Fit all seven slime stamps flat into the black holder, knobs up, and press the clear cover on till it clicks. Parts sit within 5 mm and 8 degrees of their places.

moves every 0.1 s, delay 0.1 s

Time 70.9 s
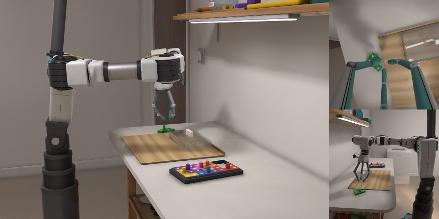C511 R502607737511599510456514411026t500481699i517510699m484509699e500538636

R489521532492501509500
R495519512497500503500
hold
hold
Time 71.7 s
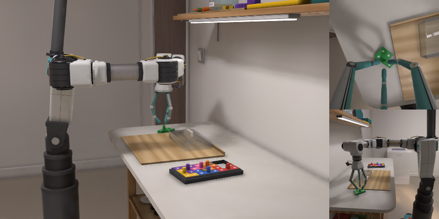C511 R498613747500600500455500411026t500481699i517510699m484509699e499542658

R500515500t500501500i498498499m503498499
R500514501t500506498i492495497m509495497
R499510501t500499500i501500500m500501500
R499506500t500504499i496498499m504498499
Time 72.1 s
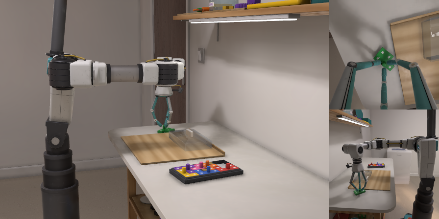C511 R498618747499600500455500411015t500484698i512507697m489506698e499544658

Rt500498502i503502502m496502502
Rt500501500i498499500m502498500
Rt500506499i492495498m508495498
Rt500504501i498499501m503498501
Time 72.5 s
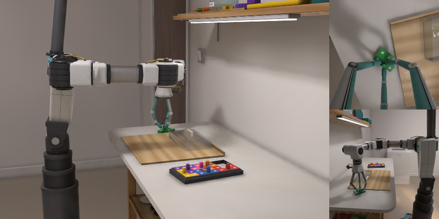C511 R498620747500600500455500411017t500484699i512507699m488507699e499545658

Rt500502501i499499501m502499501
Rt500500499i499499500m502499500
Rt500506496i491495496m509495495
Rt500511495i485492493m515491492
Rm514492493
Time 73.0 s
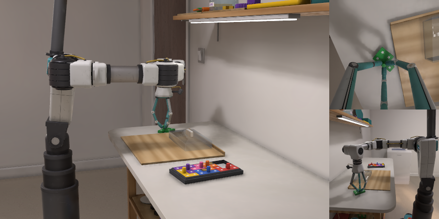C511 R498620747500600500455500411009t500487698i509505698m492504698e499545658

Ri487493495
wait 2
R499486501
R499472499
R503458489500498500500
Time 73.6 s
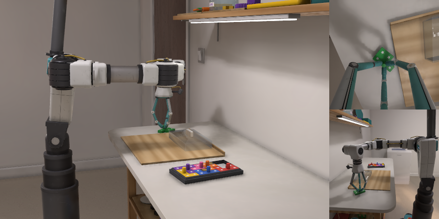C511 R498619747499600500455500411008t500488698i509505698m493504698e499545657

R508453474500494500500
R515461455500490500500
R520472441500487500500
R523483432499486500500
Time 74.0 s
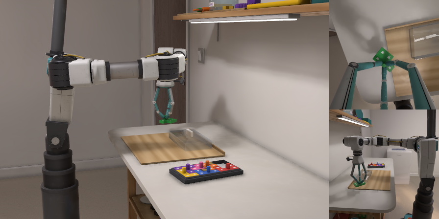C511 R501605739500600501460500408008t500488698i509505698m493504698e500537650

R525489429499485500500
R524492429499485500500
R524495429499484500500
R524496430499484500500
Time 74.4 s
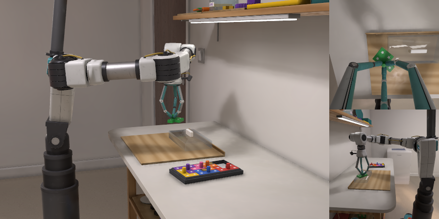C511 R510600715500600501477501403008t500488698i509505698m493504698e500536627

R524497430499484499500
R524498430499485499500e479500439
R524498429499485500500i488492495m513491494
R524498429499485500500
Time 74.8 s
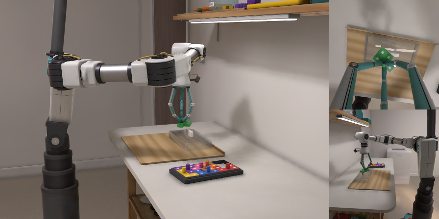C511 R519599690501600500496500400008t500488698i509505698m493504698e494537605

R524498429500485500500
R524499429500485500500
R524499429499485500500
R524499429499484499500
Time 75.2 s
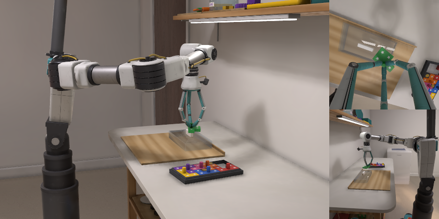C511 R527599665500600501514501401008t500488698i509505698m493504698e485538587

R524499430499484499500
R524500430499484499500e474501470
R524501430499485499500e477500475
R525503429499485499500e480501479
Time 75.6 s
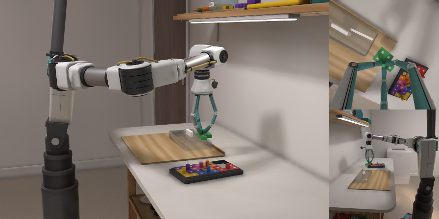C511 R536600640501600501532500405008t500488698i509505698m493504698e476539575

R524506430500485499500e482503482
R522514435500486500500
R518522445499487500500
R511528465
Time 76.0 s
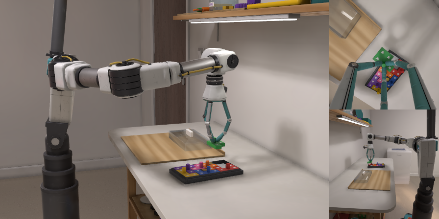C511 R545602616501600501549500413008t500488698i509505698m493504698e469539568

R505529484499496499500i488493496m513491494
R500521496
hold
hold
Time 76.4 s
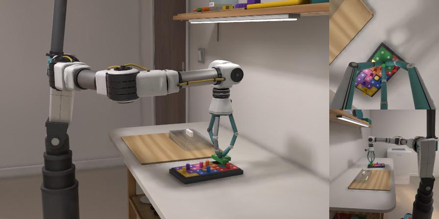C511 R548612606501600500555500416008t500488698i509505698m493504698e467543567

R499498502
hold
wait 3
R499497502
hold
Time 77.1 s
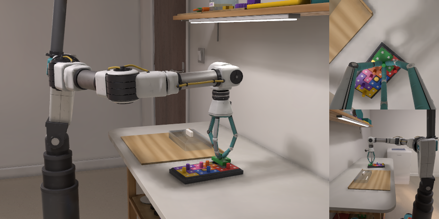C511 R548613606501600500555500416008t500488698i509505699m493504698e467543566

hold
hold
R499499501500500499500
R498500500502499497500
R498501500503499494500
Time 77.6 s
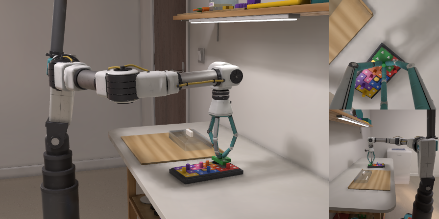C511 R549613607502600500555499416008t500488698i509505699m493504698e467543566

R497502499
R498504500
R499505501
R499506501
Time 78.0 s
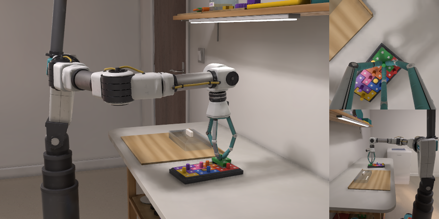C511 R549614606507600503556499417008t500488698i509505699m493504698e464544564

R499505501
R498505501
R499505501
R499505501
